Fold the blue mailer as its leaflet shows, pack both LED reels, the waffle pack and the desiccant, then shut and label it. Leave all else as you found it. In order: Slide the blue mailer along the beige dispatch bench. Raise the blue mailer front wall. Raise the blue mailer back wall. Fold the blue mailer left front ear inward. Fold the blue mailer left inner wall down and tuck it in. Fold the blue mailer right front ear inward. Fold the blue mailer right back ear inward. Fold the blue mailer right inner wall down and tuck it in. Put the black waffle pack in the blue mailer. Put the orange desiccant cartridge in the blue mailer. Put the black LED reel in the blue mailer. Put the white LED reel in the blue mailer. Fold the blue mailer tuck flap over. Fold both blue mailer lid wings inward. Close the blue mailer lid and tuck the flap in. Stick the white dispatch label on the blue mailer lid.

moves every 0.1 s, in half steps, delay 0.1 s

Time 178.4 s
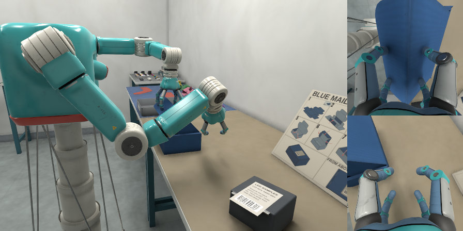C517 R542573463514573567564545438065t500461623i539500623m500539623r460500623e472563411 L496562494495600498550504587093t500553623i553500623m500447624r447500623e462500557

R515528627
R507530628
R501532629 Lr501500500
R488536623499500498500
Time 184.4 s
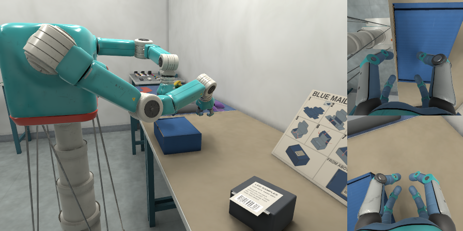C517 R540574516512571569561550438029t500479623i521500623m500521623r479500623e478548433 L492568493493600498549505587066t500540623i540500623m500460623r461500623e461503557

Re507500491
hold
hold
hold
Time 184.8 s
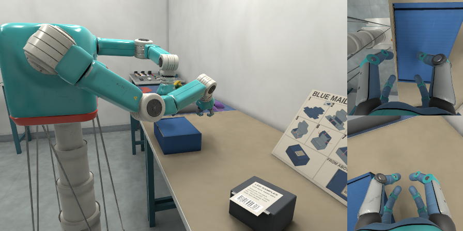C517 R540574516512571569561550438029t500479623i521500623m500521623r479500623e479548432 L492568493493600498549505587066t500540623i540500623m500460623r461500623e461503557

hold
B502500500
B512500500
B527500500
B540500500
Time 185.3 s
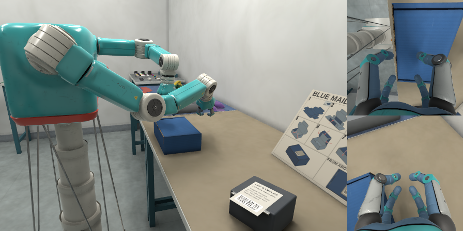C517 R542573517512571570561550439029t500479623i521500623m500521623r479500623e484548434 L494568494494600498549505587066t500540623i540500623m500460623r461500623e467503559

B550500500
B555500499
B555500499
B549500499
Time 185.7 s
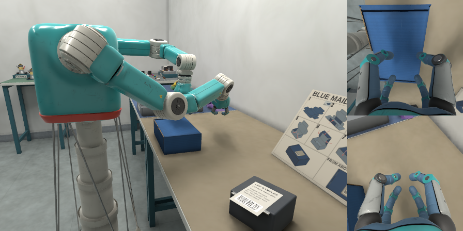C517 R564574523512571569561550439029t500479623i521500623m500521623r479500623e506548440 L516569501493600498549505587066t500540623i540500623m500460623r461500623e488503565

B539500499
B525500498
hold
hold
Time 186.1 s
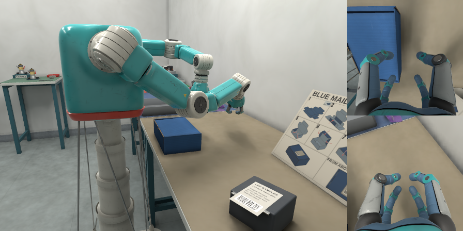C517 R578574527512571569561550438029t500479623i521500623m500521623r479500623e517548443 L530569505493600498549505587066t500540623i540500623m500460623r461500623e499503568

hold
hold
R503500501
hold
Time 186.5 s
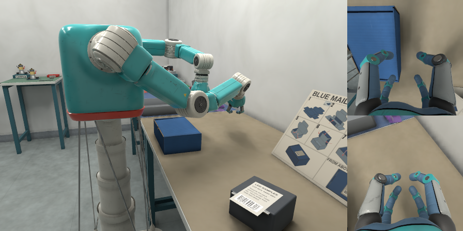C517 R578574527512571569561550438029t500479623i521500623m500521623r479500623e517548443 L530569504493600498550505587066t500540623i540500623m500460623r461500623e499503568

hold
R488496468503502501500
R478496433504504500500
R469496398507504502500
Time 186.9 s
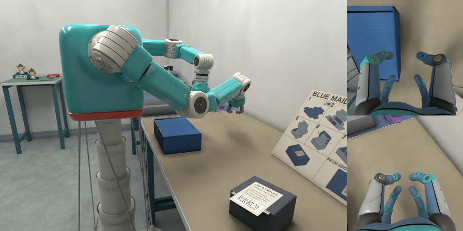C517 R576574522513570570560551438029t500479623i521500623m500521623r479500623e514554438 L530569504493600498550505587066t500540623i540500623m500460623r461500623e499503568

R461492382509504501500
R458492375510506503500
R457492373510506503500
R457494373510506503500
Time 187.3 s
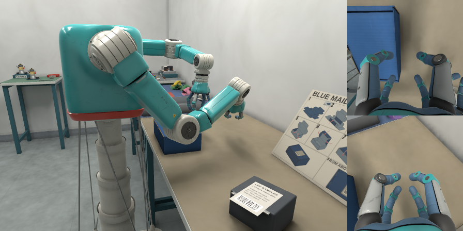C517 R568573498515566574557555439029t500479623i521500623m500521623r479500623e502569420 L530568504493600498550505587066t500540623i540500623m500460623r461500623e499503568

R458494375511506502500
R458494375511506502500
R459494372510504503500
R459494374509504501500
